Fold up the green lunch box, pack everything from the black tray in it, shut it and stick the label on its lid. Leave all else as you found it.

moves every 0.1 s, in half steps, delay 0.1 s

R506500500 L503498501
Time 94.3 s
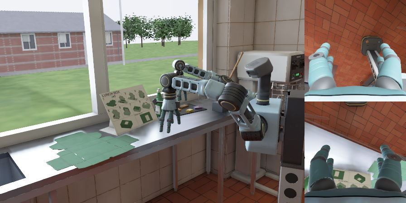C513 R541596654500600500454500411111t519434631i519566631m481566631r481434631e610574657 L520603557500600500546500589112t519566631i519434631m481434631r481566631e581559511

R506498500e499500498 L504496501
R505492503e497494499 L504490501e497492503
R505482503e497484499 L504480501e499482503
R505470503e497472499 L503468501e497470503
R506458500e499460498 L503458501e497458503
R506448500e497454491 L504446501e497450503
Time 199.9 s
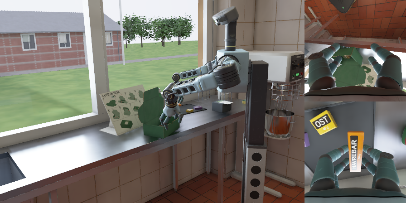C513 R550634790500600501409500458026t519480631i519522631m481522631r481479631e623560774 L525613601502588548415527454069t519543631i519457631m481457631r481543631e579541527

R504474339497472499500
R504478339497472499500
R504478339497472499500
R505478338497472499500
R504478339498472501500
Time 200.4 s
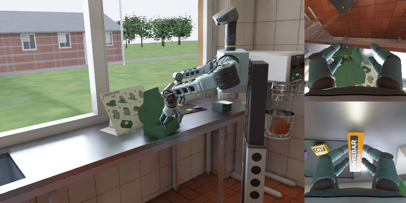C513 R550629757500600501419501441026t519480631i519522631m481522631r481479631e623560774 L524613601502588547415527454069t519543631i519457631m481457631r481543631e579541527

R501478337498472501500
R492480341498472501500
R478482343498474501500
R457484350498476501500
R436486357498478501500
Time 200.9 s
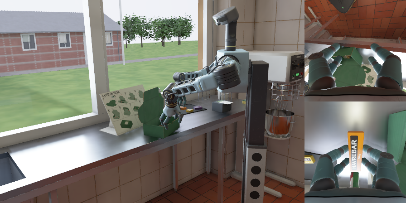C513 R545625722500600500433500426026t519480631i519522631m481522631r481479631e610574767 L524613601502588547415527454069t519543631i519457631m481457631r481543631e579541527

R419488364500478500500
R411490369500480500500
R405490373500480500500
R405496378499482503500
R413518390499482503500
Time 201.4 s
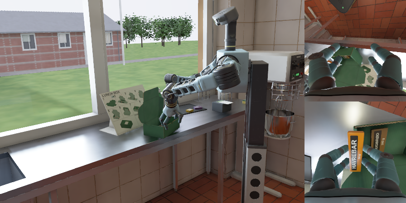C513 R528624697501600501443501418026t519480631i519522631m481522631r481479631e585582746 L524613601502588547415527454069t519543631i519457631m481457631r481543631e579541527

R428548408499486503500
R453580442
R478598471
R496592493
R503574503
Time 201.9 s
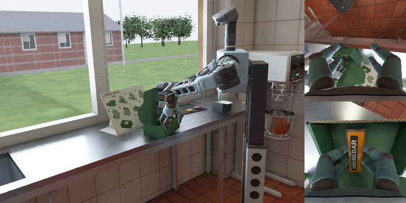C513 R518638684502600501448501414026t519480631i519522631m481522631r481479631e577584732 L524613601502588548415527454069t519543631i519457631m481457631r481543631e579541527

R504546505
R503524503499500503500
hold
hold
hold
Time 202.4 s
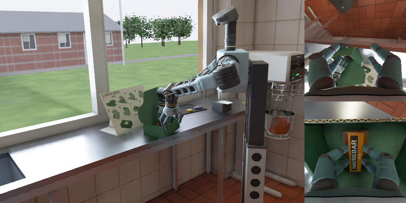C513 R518644685500600500448500414026t519480631i519522631m481522631r481479631e579586732 L524613601502588548415527454069t519543631i519457631m481457631r481543631e579541527

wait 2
R503498503
R502498506
hold
R504500505
hold
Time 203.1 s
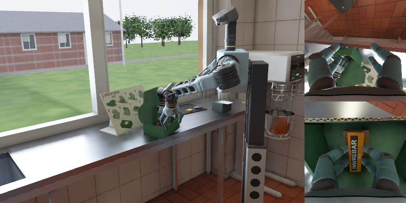C513 R518644685500600500448500414026t519480631i519522631m481522631r481479631e579586732 L524613601502588548415527454069t519543631i519457631m481457631r481543631e579541527

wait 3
Rt500505498i500490497m500491497r500508497
Rt500501500i500499500m500499500r500501500
Rt500498500i500502500m500502500r500498500
Rt500496500i500504500m500504500r500496500
Rt500491500i500509500m500509500r500491500
Rt500478500i500521500m500521500r500479500
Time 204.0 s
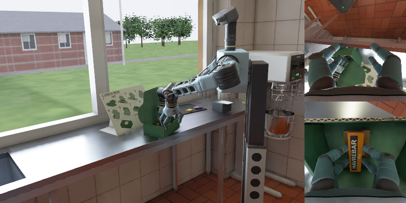C513 R518644685500600500448500414033t519476631i519525631m481525631r481476631e579586732 L524613601502588548415527454069t519543631i519457631m481457631r481543631e579541527

Rr500480500
hold
Ri500506499r500493500
hold
hold
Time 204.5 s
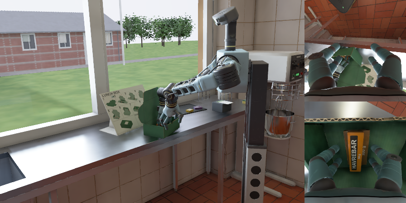C513 R518644685500600500448500414073t519455631i519545631m481545631r481455631e579586732 L524613601502588548415527454069t519543631i519457631m481457631r481543631e579541527

hold
R503474501
R501426502e485476513
R511390513500498500500
R532384538500494500500
R558406567500490500500
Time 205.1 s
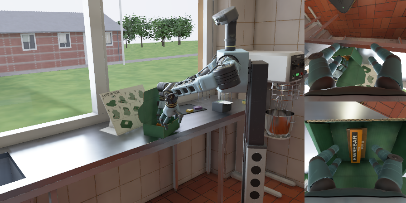C513 R520630687499600500449500414073t519455631i519545631m481545631r481455631e578582737 L524613601502588548415527454069t519543631i519457631m481457631r481543631e579541527

R580446596499486498500
R596478613501482497500
R604496624501482497500
R607504627501480497500
R607506627501480497500
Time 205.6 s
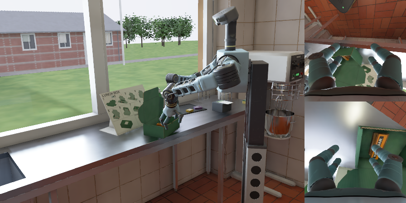C513 R537624709499600500459499409073t519455631i519545631m481545631r481455631e596578758 L524613601502588548415527454069t519543631i519457631m481457631r481543631e579541527

R603508628501480497500
R598510632501480497500
R591514636501478497500
R586516640501476497500
R582516641501476497500
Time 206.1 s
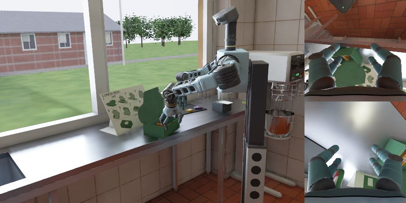C513 R557627736499600500474500404073t519455631i519545631m481545631r481455631e623560774 L524613601502588548415527454069t519543631i519457631m481457631r481543631e579541527

R581516642499476498500
R578516641500478500500
R578518641500478500500
R578518641502478499500
R581516642502476499500
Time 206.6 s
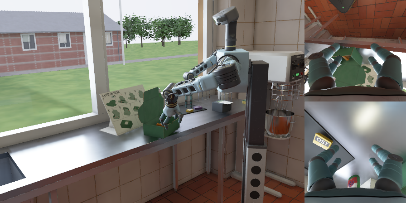C513 R573631765500600499490499401073t519455631i519545631m481545631r481455631e636534776 L524613601502588548415527454069t519543631i519457631m481457631r481543631e579541527

R581516642502476499500e523448488
R581516642502476499500e522470491
R577516639503478501500e513482494
R573516632503478501500e509496497
R565514615503480501500
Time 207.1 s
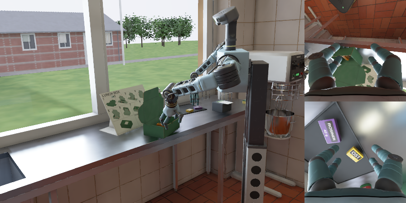C513 R588635794500600499506499400073t519455631i519545631m481545631r481455631e640527774 L525613601502588548415527454069t519543631i519457631m481457631r481543631e579541527

R554512592502484499500
R540508563502488499500
R522504535
R511500513
hold
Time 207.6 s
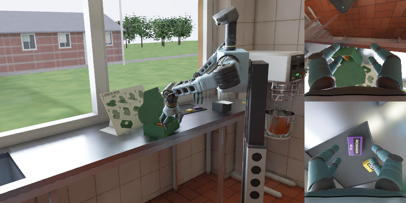C513 R596636808500600500514500401073t519455631i519545631m481545631r481455631e640529774 L524613601502588547415527454069t519543631i519457631m481457631r481543631e579541527

hold
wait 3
R501500497
R501500496
R500500494
hold
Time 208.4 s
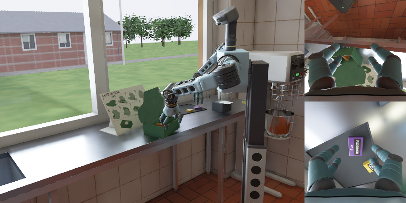C513 R596637807500600500514500401073t519455631i519545631m481545631r481455631e640529774 L524613601502588547415527454069t519543631i519457631m481457631r481543631e579541527

R501498497
hold
hold
R501532497500502500500t500506500i500495500m500495500r500504500
R501562496
R501574496i500495500r500504500
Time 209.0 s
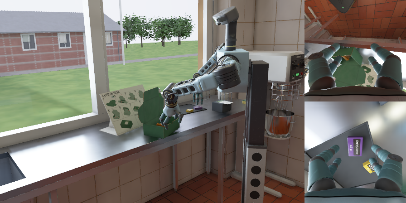C513 R596641807500600500514500401067t519459631i519543631m481542631r481457631e639532775 L525613601502588548415527454069t519543631i519457631m481457631r481543631e579541527

R501562497t500505500i500495500m500495500r500504500
R503538497t500505500i500495500m500495500r500504500
Rt500505500i500495500m500495500r500505500
Rt500505500i500495500m500495500r500505500
Rt500505500i500495500m500495500r500505500
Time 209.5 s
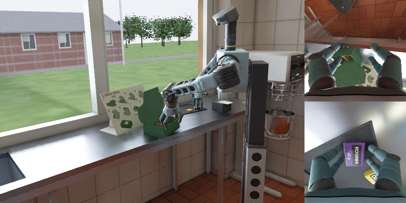C513 R596649807500600500513500401053t519466631i519536631m481536631r481463631e637537776 L524613601502588547415527454069t519543631i519457631m481457631r481543631e579541527

Rt500505500i500495500m500495500r500505500
Rt500505500i500495500m500495500r500505500
Rt500505500i500495500m500495500r500505500
Rt500505500i500495500m500495500r500505500
Rt500499500i500499500m500495500r500505500
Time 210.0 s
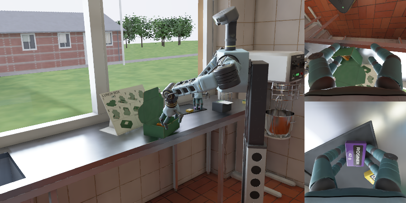C513 R596649807500600500513500401042t519472631i519531631m481530631r481469631e637537776 L524613601502588547415527454069t519543631i519457631m481457631r481543631e579541527

Rt500499500m500499500r500505500
Rt500501500i500499500m500498500r500501500
R499492498t500507498i500492498m500492498r500507498
R498450494t500511498i500485497m500485496r500514496
R492408482500496500500t500512497i500481496m500481495r500518495
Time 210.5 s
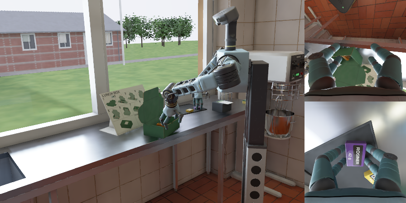C513 R595647806500600500513500401040t519473631i519530631m481529631r481472631e638536775 L524613601502588547415527454069t519543631i519457631m481457631r481543631e579541527

R472402446500488500500i500482496
R452422406500480500500
R435452378500474500500
R428468366498470501500
R424478361498470501500
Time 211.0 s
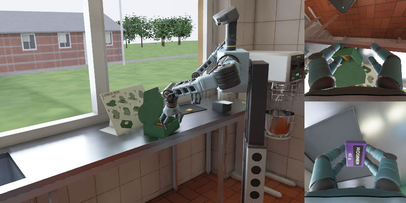C513 R586633789500600501526501404039t519473631i519529631m481528631r481472631e640526774 L524613601502588548415527454069t519543631i519457631m481457631r481543631e579541527

R424480361498470501500
R424482361498470501500
R426482360498468501500
R424482361498468501500
R424482361501470502500
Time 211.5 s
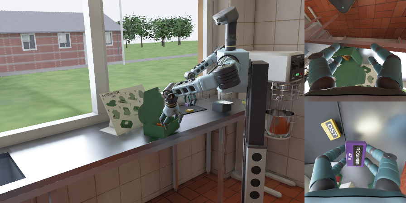C513 R570629760501600500547500412039t519473631i519529631m481528631r481472631e635538776 L524613601502588547415527454069t519543631i519457631m481457631r481543631e579541527

R423482363501470502500
R425482363501470502500
R423482361498470501500
R421484362498472501500e388620453
R418486365500474500500
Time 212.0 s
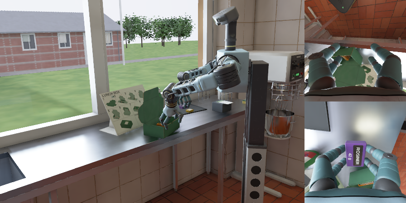C513 R554626732500600500565500424039t519473631i519529631m481528631r481472631e618565772 L524613601502588547415527454069t519543631i519457631m481457631r481543631e579541527

R414488366501476502500
R410490368501478502500
R409490370499480503500
R407492371499482503500
R407494373499482503500
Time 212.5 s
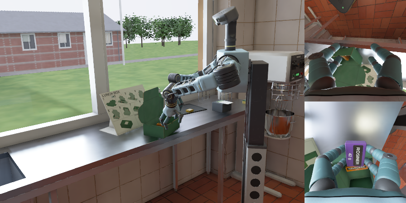C513 R535624705501600500576500435039t519473631i519529631m481528631r481472631e592579755 L524613601502588547415527454069t519543631i519457631m481457631r481543631e579541527

R407494373501482502500
R408494375499482503500
R408496375499482503500
R410504380499482503500
R428542404499486503500
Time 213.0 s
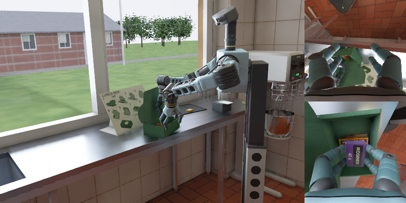C513 R515624679501600501584499445039t519473631i519529631m481528631r481472631e571577730 L524613601502588547415527454069t519543631i519457631m481457631r481543631e579541527

R451584434499490504500
R474612466
R492618488
R501600502
R504578505
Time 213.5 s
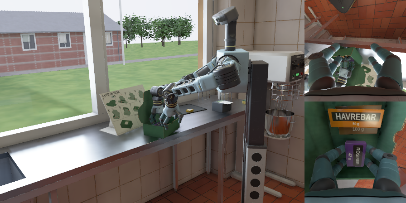C513 R508643670501600501586500449039t519473631i519529631m481528631r481472631e568579716 L524613601502588548415527454069t519543631i519457631m481457631r481543631e579541527

R504548505
hold
hold
hold
hold
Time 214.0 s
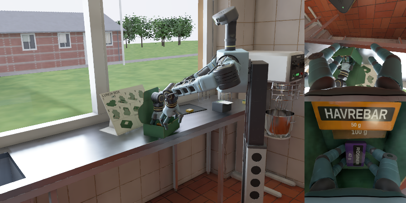C513 R508649670500600500586500449039t519473631i519529631m481528631r481472631e569581715 L524613601502588548415527454069t519543631i519457631m481457631r481543631e579541527

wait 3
R503498503
hold
hold
R503498503
hold
hold
Rt500505499i500491498m500491498r500508498
Rt500501500i500501500m500501500r500501500
Rt500498500i500502500m500502500r500498500
Rt500496500i500504500m500504500r500496500
Rt500489500i500510500m500510500r500489500
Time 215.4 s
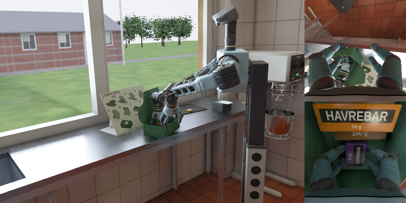C513 R508649670500600500586501449044t519471631i519532631m481531631r481470631e569581715 L524613601502588548415527454069t519543631i519457631m481457631r481543631e579541527

Rt500486500i500512500m500512500r500487500
R503500501t500490500i500508500m500509500r500490500
Rr500495500
hold
hold
hold
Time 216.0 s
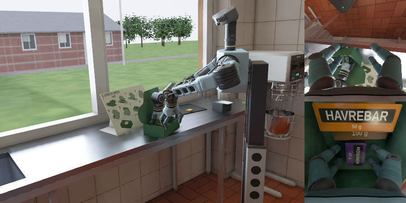C513 R508649670500600500586501449066t519459631i519541631m481541631r481459631e569581715 L524613601502588548415527454069t519543631i519457631m481457631r481543631e579541527

hold
R503470501
R503422501
R507378508
R514358518
R535378543499502498500
R561420577
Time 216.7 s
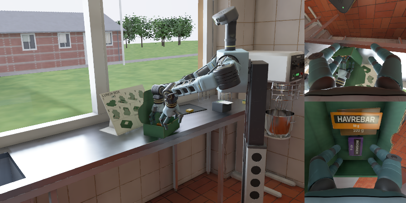C513 R509630672499600500586501449066t519459631i519541631m481541631r481459631e568577723 L524613601502588548415527454069t519543631i519457631m481457631r481543631e579541527

R581462606499504498500
R596488624501504497500
R600498629501506497500
R602502631
R603504628501506496500
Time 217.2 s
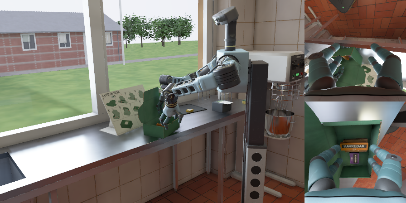C513 R525623693498600500584501446066t519459631i519541631m481541631r481459631e584579748 L524613601502588548415527454069t519543631i519457631m481457631r481543631e579541527

R603504628
R601506629501506496500
R600506631
R593510636499506498500
R582514639499508498500
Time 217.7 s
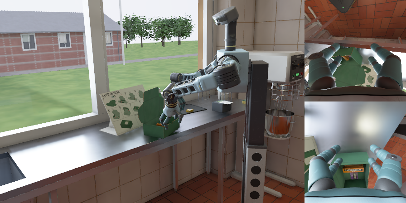C513 R545625720499600500582501443066t519459631i519541631m481541631r481459631e609570768 L524613601502588548415527454069t519543631i519457631m481457631r481543631e579541527

R573520644501510497500
R565522645502510499500
R563524646502510499500
R561524646502512499500
R561524646502512499500
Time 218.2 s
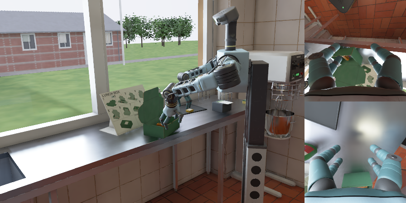C513 R560629749500600500578500438066t519459631i519541631m481541631r481459631e629550776 L524613601502588548415527454069t519543631i519457631m481457631r481543631e579541527

R561524646500512500500
R560524642500510500500
R557522635500510500500
R550518618503510501500
R540514594
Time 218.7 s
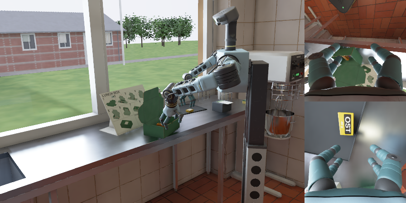C513 R571635778500600499573499432066t519459631i519541631m481541631r481459631e635537776 L524613601502588548415527454069t519543631i519457631m481457631r481543631e579541527

R528508565503506501500
R518504534
hold
R505500503502500499500
hold
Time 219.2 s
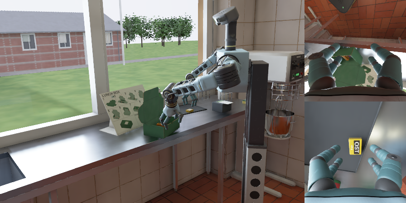C513 R576636789499600500571500429066t519459631i519541631m481541631r481459631e636536776 L524613601502588547415527454069t519543631i519457631m481457631r481543631e579541527

hold
R501530496t500505500i500495500m500495500r500505500
R503558495
R503568495t500505500i500495500r500505500
R501558497t500505500i500495500m500495500r500505500
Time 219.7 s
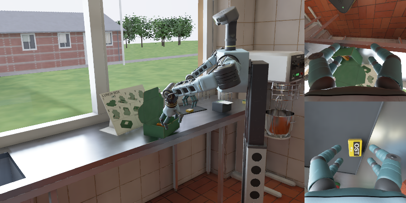C513 R576642789500600500571500429059t519463631i519538631m481538631r481462631e635541776 L524613601502588548415527454069t519543631i519457631m481457631r481543631e579541527

R501536497t500505500i500495500m500495500r500505500
Rt500505500i500495500m500495500r500505500
Rt500505500i500495500m500495500r500505500
Rt500505500i500495500m500495500r500505500
Rt500505500i500495500m500495500r500505500
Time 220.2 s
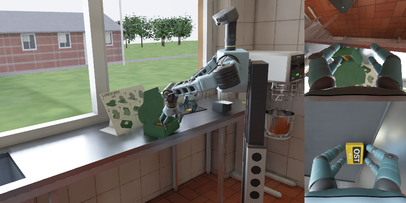C513 R576648788500600500571500429046t519470631i519532631m481532631r481468631e634544776 L524613601502588547415527454069t519543631i519457631m481457631r481543631e579541527

Rt500505500i500495500m500495500r500505500
Rt500505500i500495500m500494500r500505500
Rt500505500i500495500m500494500r500505500
Rt500501500i500499500m500499500r500501500
Rt500504499i500492498m500493498r500507498
Rt500508497i500486496m500486496r500513496
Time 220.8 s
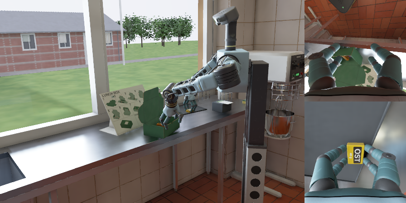C513 R576648788500600500571500429036t519475631i519527631m481527631r481474631e634544776 L524613601502588548415527454069t519543631i519457631m481457631r481543631e579541527

R501492497t500511496i500481494m500482494r500518494
R499450490500498500500t500511497i500482495m500483495r500517495
R491406473
R474402435500494500500
R460424393500492500500
R449450365499490498500
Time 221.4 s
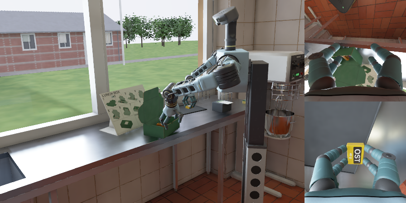C513 R573636782500600501572501431034t519476630i519526631m481526631r481475631e636536776 L525613601502588547415527454069t519543631i519457631m481457631r481543631e579541527

R443466352497488499500
R438472350498488501500
R438474350498488501500
R440474349500488500500e436604490
R440474349500490500500
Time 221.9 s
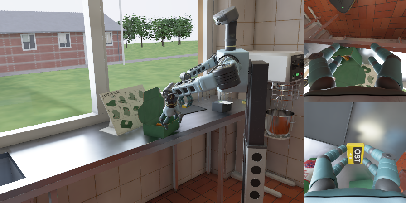C513 R561629752500600500578500437034t519476630i519526631m481526631r481475631e628552776 L524613601502588547415527454069t519543631i519457631m481457631r481543631e579541527

R435476349501490502500
R430478351499490503500
R423482355498490501500
R416486359498492501500
R409490364500492500500
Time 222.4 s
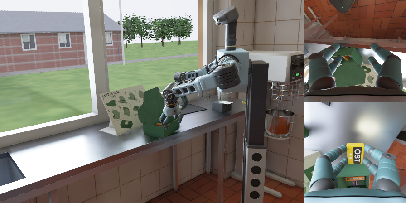C513 R546625722500600500582500442034t519476630i519526631m481526631r481475631e605573765 L524613601502588547415527454069t519543631i519457631m481457631r481543631e579541527

R405492365501494502500
R403492366501494502500
R404494368499494503500
R402494370499494503500
R405498371
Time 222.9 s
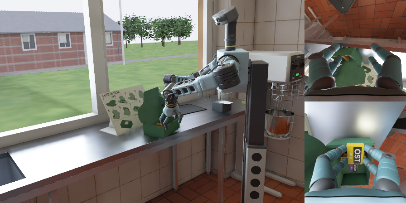C513 R526624694501600500584499446034t519476630i519526631m481526631r481475631e580579742 L524613601502588547415527454069t519543631i519457631m481457631r481543631e579541527

R410514380499496503500
R422540393499496503500
R447574429
R474598465
R493596492
